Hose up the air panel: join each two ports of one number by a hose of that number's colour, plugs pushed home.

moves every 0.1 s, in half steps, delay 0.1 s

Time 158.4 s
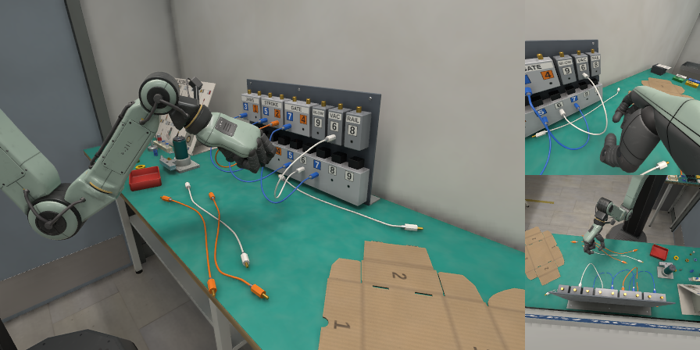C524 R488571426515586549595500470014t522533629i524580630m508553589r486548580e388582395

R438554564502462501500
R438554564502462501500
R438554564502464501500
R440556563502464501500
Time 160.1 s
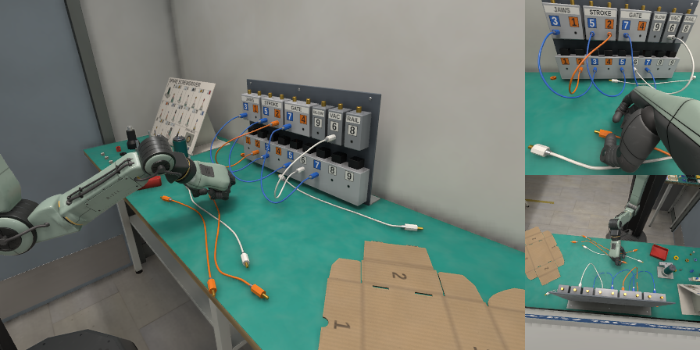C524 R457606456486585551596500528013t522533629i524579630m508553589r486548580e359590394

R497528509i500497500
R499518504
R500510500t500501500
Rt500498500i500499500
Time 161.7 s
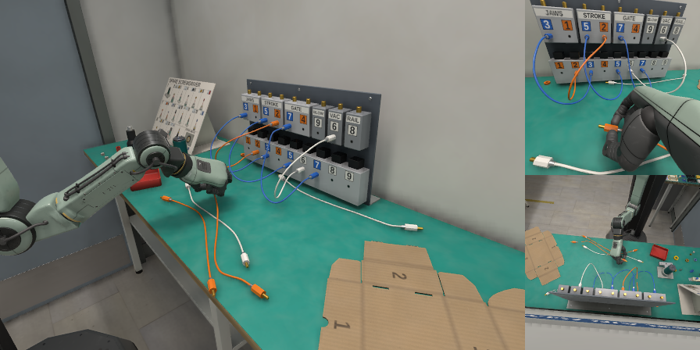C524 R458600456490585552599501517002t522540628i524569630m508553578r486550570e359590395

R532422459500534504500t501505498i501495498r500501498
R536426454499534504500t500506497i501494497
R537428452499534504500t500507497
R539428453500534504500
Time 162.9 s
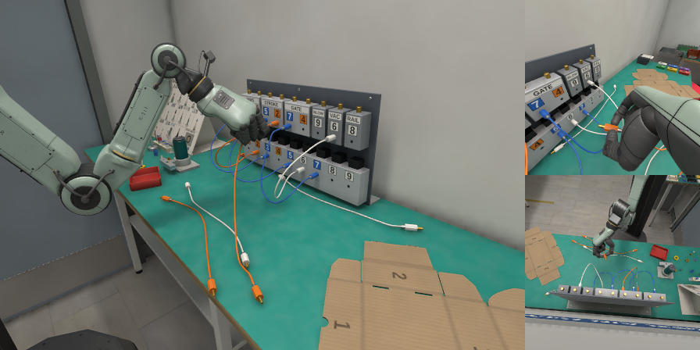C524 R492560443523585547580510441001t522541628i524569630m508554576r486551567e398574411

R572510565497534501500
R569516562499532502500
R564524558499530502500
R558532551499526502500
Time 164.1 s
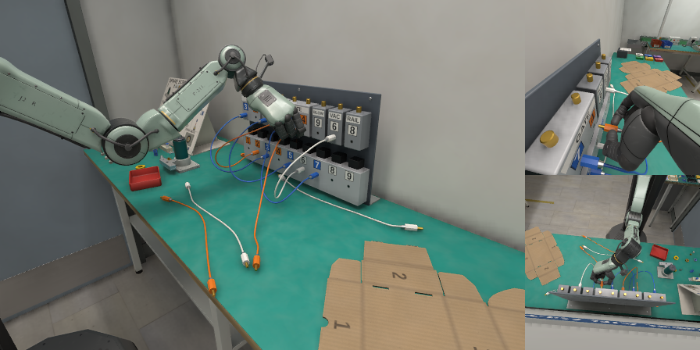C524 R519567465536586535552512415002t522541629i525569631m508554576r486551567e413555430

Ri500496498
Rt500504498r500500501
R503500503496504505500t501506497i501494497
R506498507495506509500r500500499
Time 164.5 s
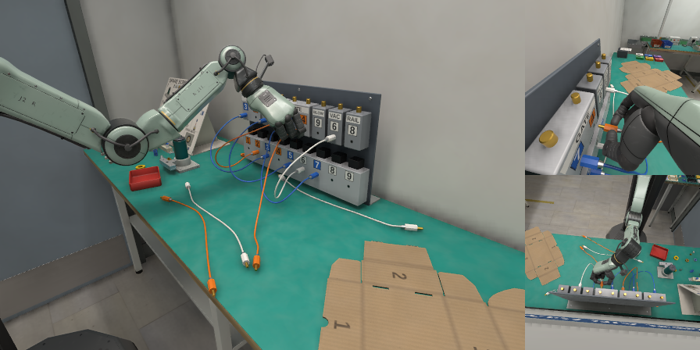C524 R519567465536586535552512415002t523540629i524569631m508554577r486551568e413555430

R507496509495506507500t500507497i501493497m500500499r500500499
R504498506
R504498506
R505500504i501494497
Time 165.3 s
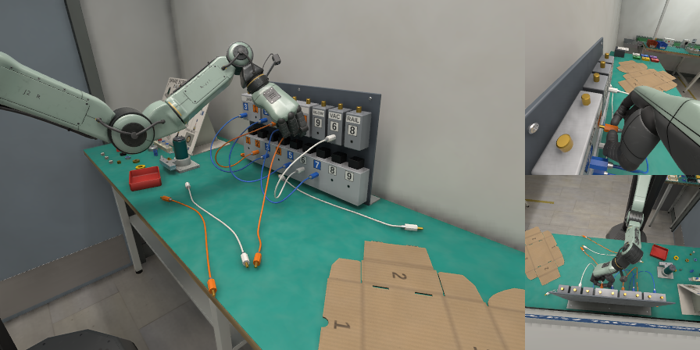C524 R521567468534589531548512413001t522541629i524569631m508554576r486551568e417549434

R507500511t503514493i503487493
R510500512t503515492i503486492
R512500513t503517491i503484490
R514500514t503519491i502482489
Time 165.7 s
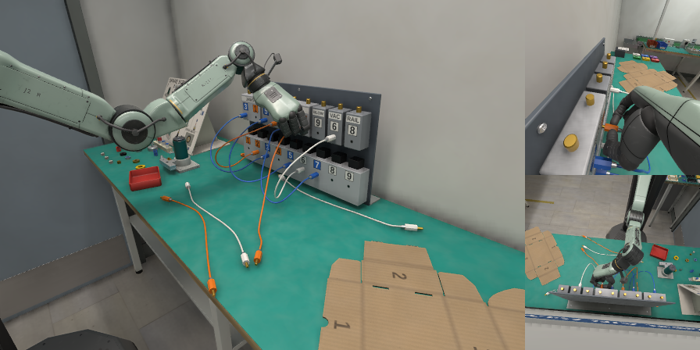C524 R522567469534589530548512413000t522542628i526569631m508554576r486551568e417548435

R513500516500498500500t505519490i502481488
R515500516
R515502516t505519490i504481488
hold
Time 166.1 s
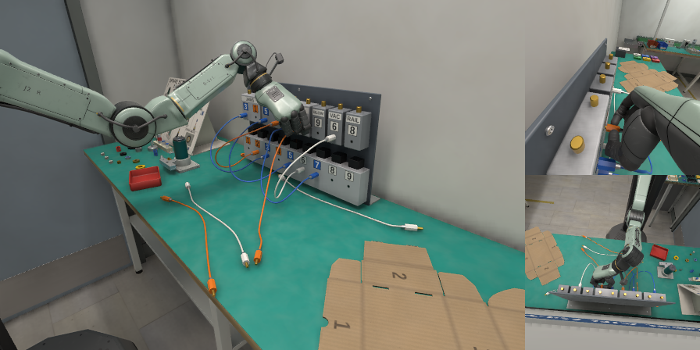C524 R524567470534589531548512413000t519542628i524569631m508554576r486551568e419545436

R510500512
hold
hold
hold
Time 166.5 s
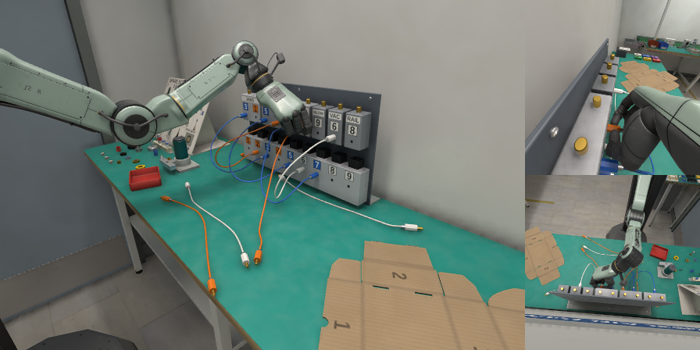C524 R524567470533589531548512413000t518543627i525569631m508554576r486551568e419545436

hold
hold
R504500506
R502500501
R496500499
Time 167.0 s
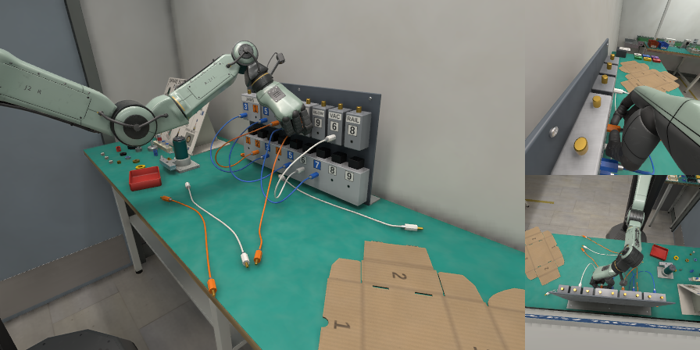C524 R524567470534589531548512413000t518543628i525569631m508554576r486551568e418546435

R495500496t505514493i503485491
R495500496t501505498i501495498
Rt498500499i498500500
R499498502t498499499i494501500
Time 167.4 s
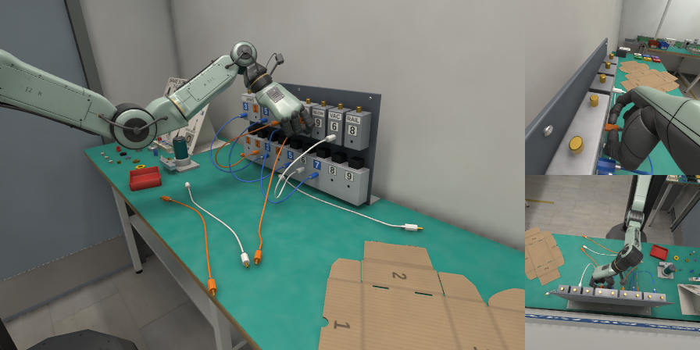C524 R523567469533589531548512413000t521542628i531569631m508554576r486551568e418547435

Ri498501500
Rt499499500i499501500
Rt499497500i499503499
Rt501493500i499508499m500499504r500499503
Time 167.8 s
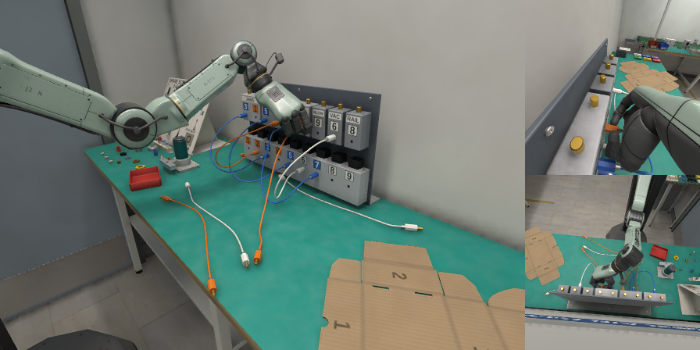C524 R523567469533589531548512413002t519541628i525571632m508554576r486551568e418547435

Rt502494501i498508499m500499508r500498507
Rt503497501i499504500m500498509r500497508
R498498499t503499501m500500507r500498508
R492488493i500498500m500500506
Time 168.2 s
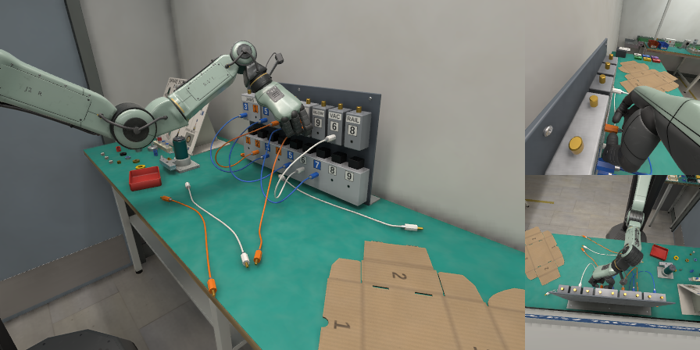C524 R523567469533589531548512413011t520535628i523578631m508552583r486549574e418547435

R481476482498500499500t501501500r500500503
R462470464491494501500r500500502
R445474452483488504500
R442486450476482506500
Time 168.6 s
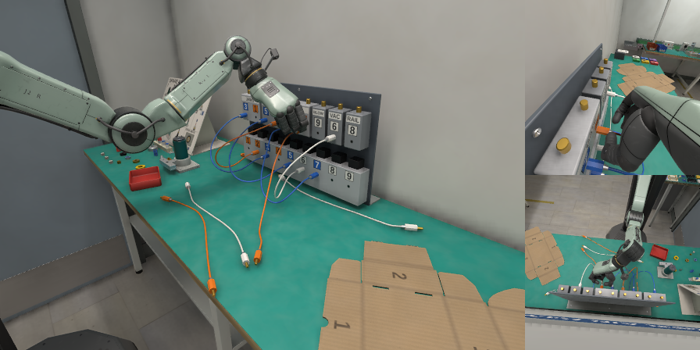C524 R519562465533590529550509414010t522536629i523577631m508552589r486548579e416550433

R445498458474482505500
R467504475482488504500
R488502491m500500501
hold
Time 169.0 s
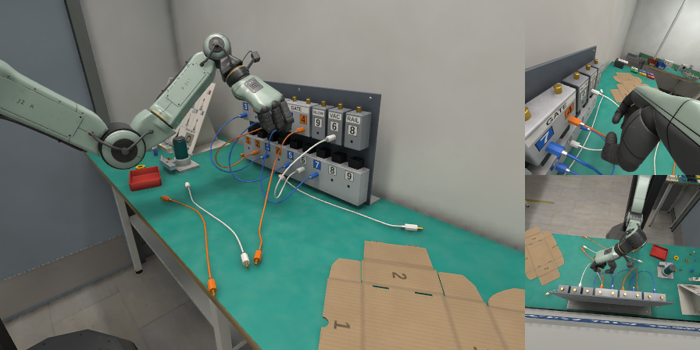C524 R508561456528594518559498420009t522536629i523577631m508552589r486548580e410558430

hold
hold
Rt501496505i499505507
Rt501483516i497519517
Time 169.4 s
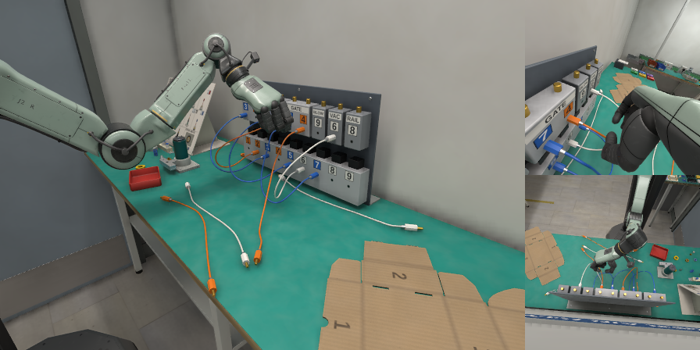C524 R507561456527595517560498420010t522536630i523578632m508552590r486548580e410558431

Rt500467520i496537518
Rt500462515i498538511
Rt499469505i499529501
Rt497482499
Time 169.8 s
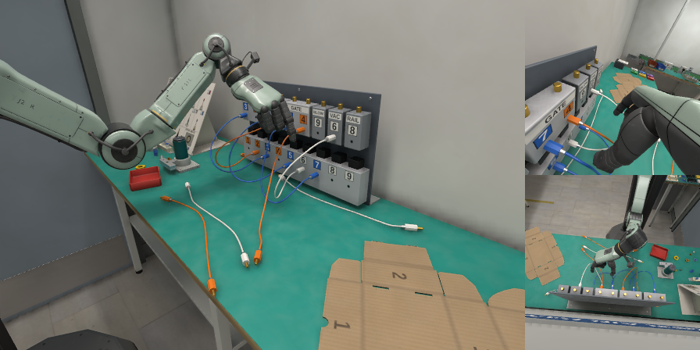C524 R507561456527595517560498420066t522500650i519618650m508552590r486548580e410558431

Rt497491498i500504499
hold
hold
R477502483489492502500t499502501i500499501
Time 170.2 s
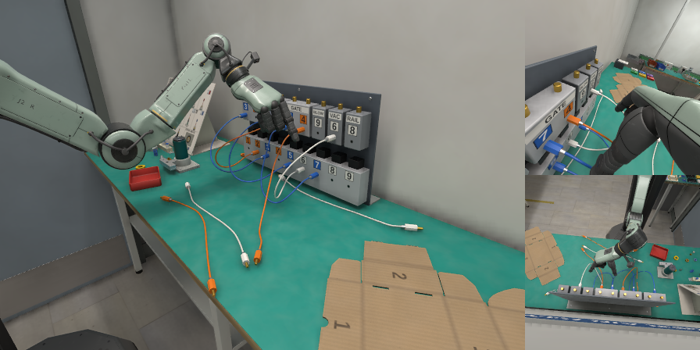C524 R507561456527595517560498420081t520487648i519624649m508552590r486548580e410558431

R451502465475482504500t500506501i500496501
R440502456471478504500t500510501i500493501
R442500455470480506500t500512501i500491501
R444502456469480508500i500490500
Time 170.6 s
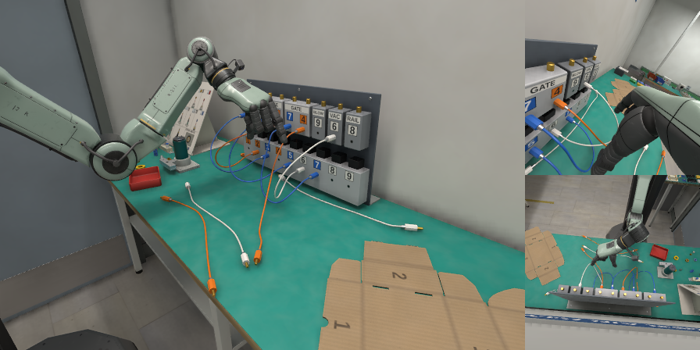C524 R496561446523597501571485431070t519496649i519616650m508552590r486548580e403566427

R448506455471482510500t500506500i500490500
R458514448469484514500t500503499i500489500
R472522443470486517500t500501498i500489500
R488532440470488517500t500505499i500489500
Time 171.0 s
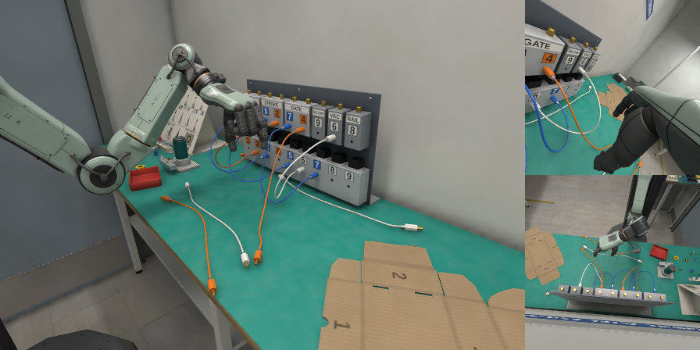C524 R486564434514597482581478445056t519503649i520603650m508552590r486548580e396572423

R501538441470488519500t500508500i500489500
R509542441470488519500t500510500i500489500
R515544444470486517500t500511500i500489500
R518544445470486517500t500510500i500489500
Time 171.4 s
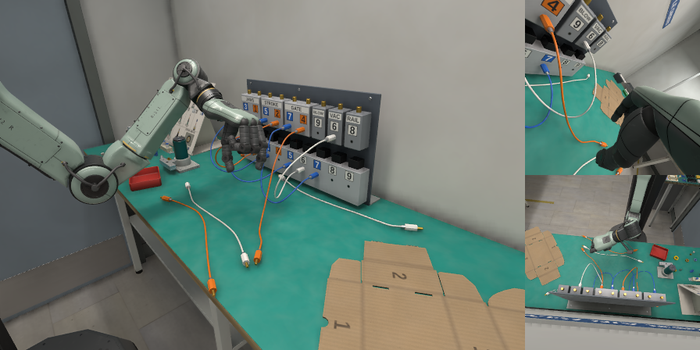C524 R487572422505593463588478457041t519511649i520591650m508552590r486548580e395574419

R518544445470488517500t500510500i501490500
R518546445471488515500t500510500i500495500
R516548446473486516500t500511500i500496500
R515550448472486517500t500511500i500498500
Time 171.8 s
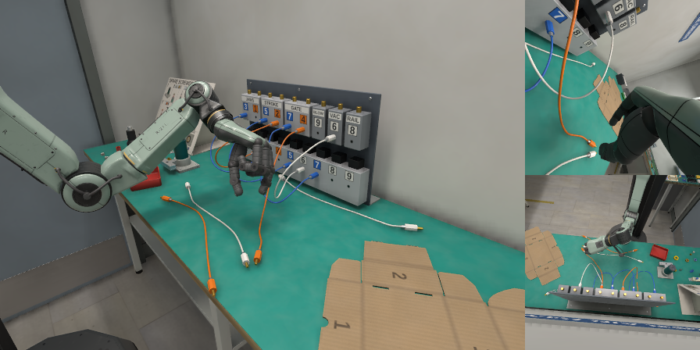C524 R490581409498583444594482471024t519524649i520581650m508552590r486548580e393576414

R514552450470486517500t500503499i501494499m500500499
R510554457471488515500t501512497i502485496m500500497r500501497
R506554466476490512500t500501500i500501500m500501500r500501500
R503546475485492507500t500505499i500498499m500501500
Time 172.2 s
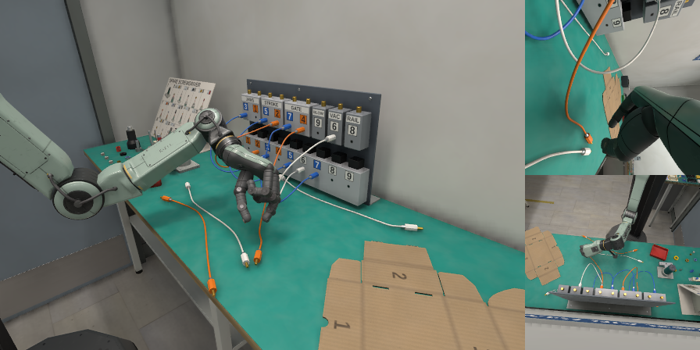C524 R493594397494566426598490484007t520536647i522571648m508552588r486549578e390579409

R499538485492496504500t501511498i501493498m500500498r500500498
R498520493497498501500t499499501i499504501m500500501r500499501
R500506500i499507502
Rt499492502
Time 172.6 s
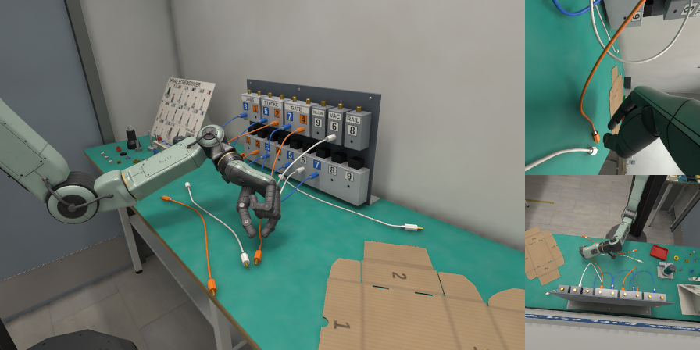C524 R493599394494563423599492486004t520539648i521572649m508552588r486548578e388580408

hold
R499502497t500503500i500499500
R499514491t500506500i500495500
R499528485
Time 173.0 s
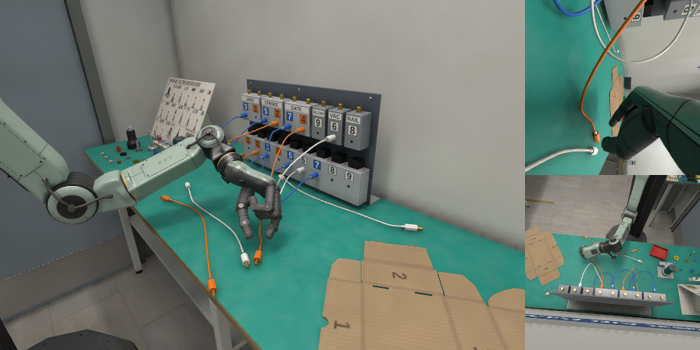C524 R493599394495564423599492486012t519535649i521578650m508553590r486548580e388580408

R500532487i500495500
R499530491t501504499i501496499m500500499r500500499
R497520490501502498500t500501500i500499500m499500500r500501500
R499512487
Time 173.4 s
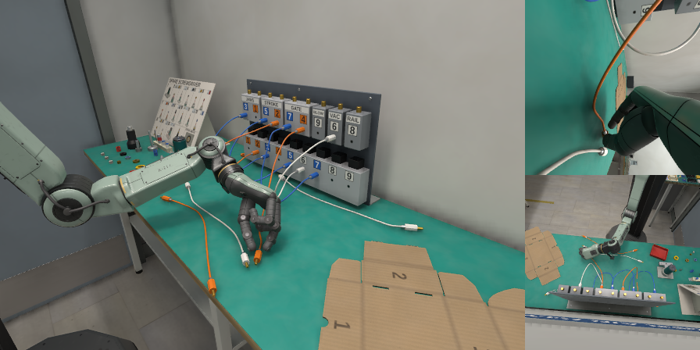C524 R493606391494564423599491485003t520541648i521572650m508553589r486548579e386581406

R497508484
R497508484
hold
hold
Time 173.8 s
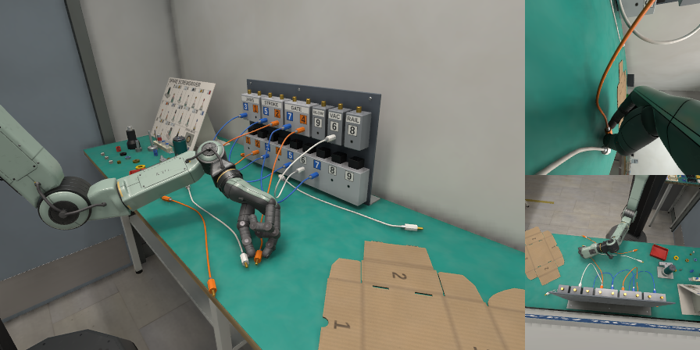C524 R492607389494564423598491485004t518540649i521573650m507553590r486549580e385582405

Rt501501500i500498500
Rt501505500i500495500
Ri501495500
Rt501501500i500498500
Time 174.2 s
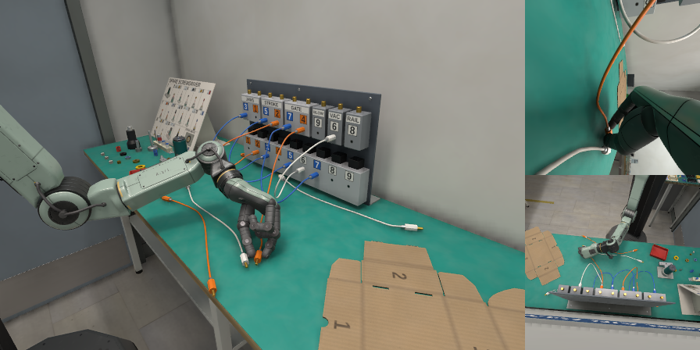C524 R492608389494564423598491485002t518542649i521572651m507553590r486549580e385582405

Rt502505498i501494498m501500499r500500499
Rt503510496i502488495m501500496r500500496
R499498497t503514495i503485494
R500484500500498500500m500500496r500500496
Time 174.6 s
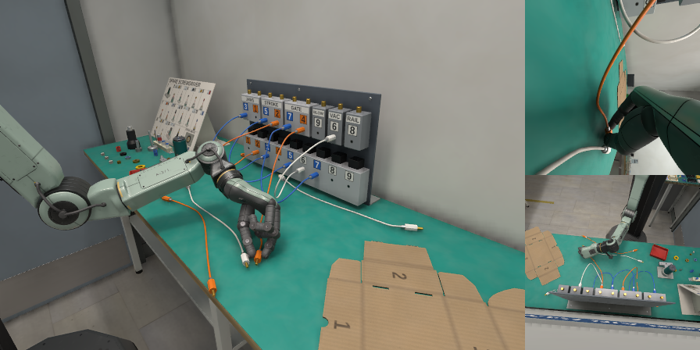C524 R492607388494564423598491485000t519542648i522570650m508553587r486549577e385582405

R499464502500494500500t502512497i502489497m500500496r500500497
R492448510500484500500t501508498i500494498m500500496r500500497
R484442520499474502500t501506499i500495499m500500496r500501497
R479448535497466501500t501507498i500494498m500500496r500501497
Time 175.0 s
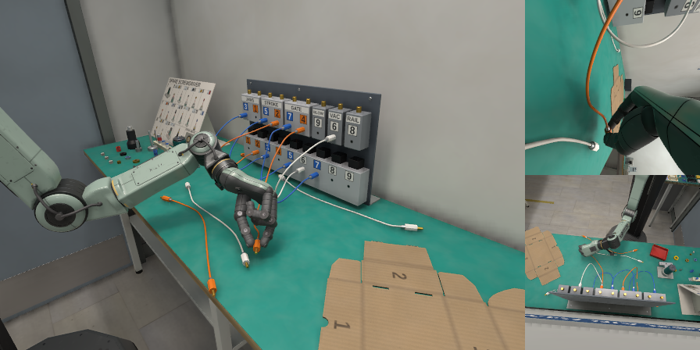C524 R491599390501564423599491494001t519542648i522570650m508553583r486549574e383583404

R472464545497464501500t501508498i501492498r500501497
R469478550499464502500t502510497i502490497m500500497r500501497
R467486554499464502500t502511497i502489497m500500497r500501497
R468492556497464501500t502513496i502488496m500501497
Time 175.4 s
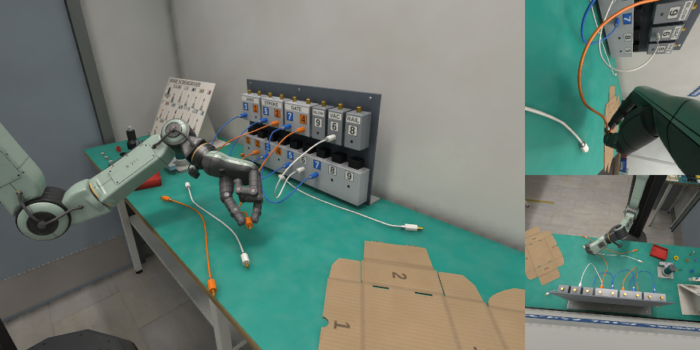C524 R486592400522563426597492522001t519542648i522570650m508553579r486551570e373586402

R466496556497464501500t502514495i502487495r500501498
R467496554500464500500
R467496554500464500500t502514496m500500499
R467498554499464502500
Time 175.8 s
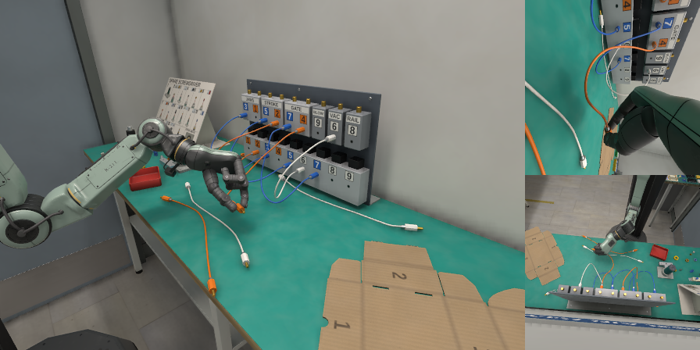C524 R479590414544562435586493551001t519542648i522570650m508554576r486552567e360589398

R469498555499464502500
R469498555499464502500
R469498555499464502500
R469498555499462502500
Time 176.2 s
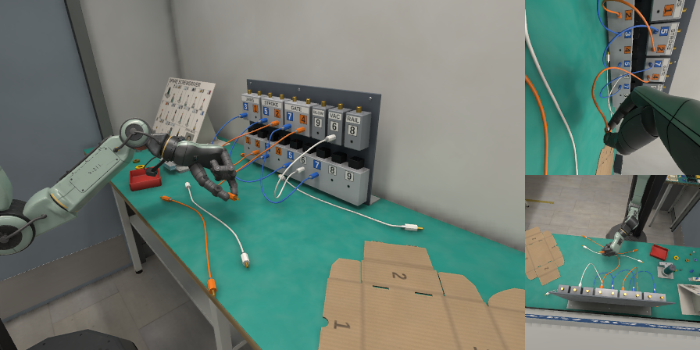C524 R472589427559562448569495572000t519542648i522570650m508554576r486552567e353590394

R469496555499462502500
R470498553499464502500
R472498553499464502500
R475500555499462502500
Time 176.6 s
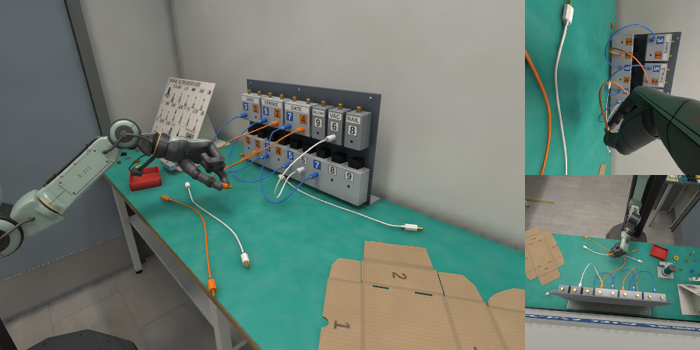C524 R467588438570561463549496587000t519542648i522570650m508554576r486552567e350590393

R483500558501462503500
R494500557500464504500
R506502558499464504500
R518506556499462502500
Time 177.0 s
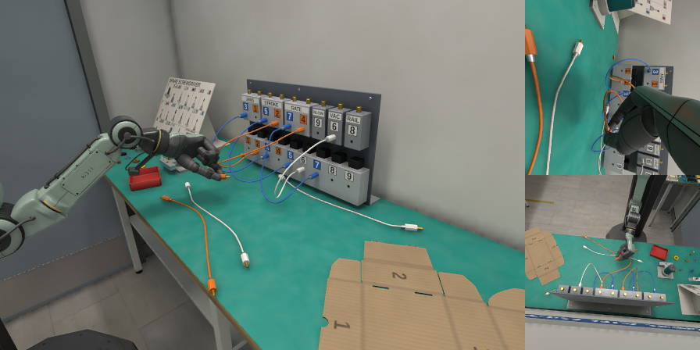C524 R464588452576562484523498597000t519542648i522570650m508554576r486552567e350590393

R529506554499462502500
R540508547499462502500
R547508541499462502500
R551510536501464503500
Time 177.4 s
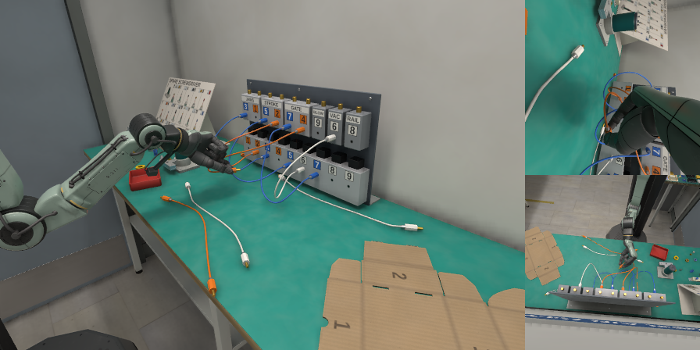C524 R471589464578563505494499600000t519542648i522570650m508554576r486552567e360589398

R551508534501464503500
R551508534499462502500
R553508535497462501500
R553508535499464502500
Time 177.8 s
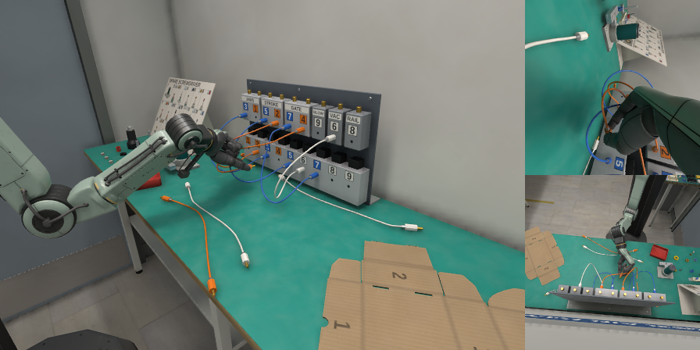C524 R482591473573564526467500594000t519542648i522570650m508554576r486552567e377585402

R551506536499464502500
R551506536499468502500
R551506536499472502500
R544506531499482502500
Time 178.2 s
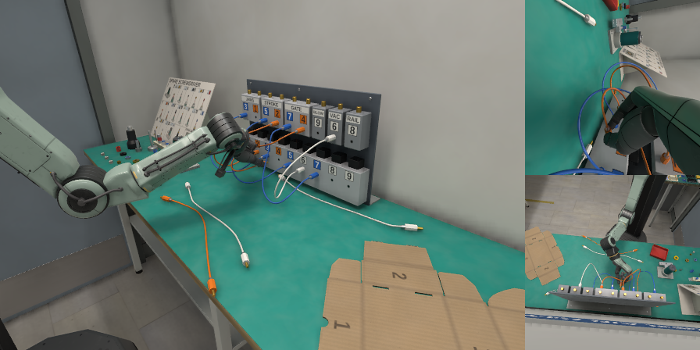C524 R493593482563564543444500583000t519542648i522570650m508554576r486552567e396576407

R531504525500492500500
R517500513
R505498504t502511497i502489497
Rt501507498i501493498
